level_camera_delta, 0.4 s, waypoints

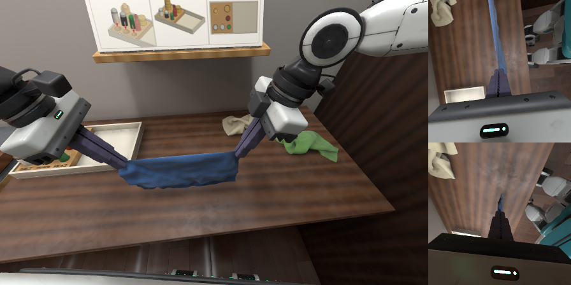R 68 308 242, -31 95 2, 12 6 -99, 2. L -226 308 209, 30 95 9, 11 5 -99, 2. Base. Head 3 49. Camera 1304, 0 75 66, 100 0 0

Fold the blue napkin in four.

R490508500500500500499 L491507500500500499498 B500500499 E500499
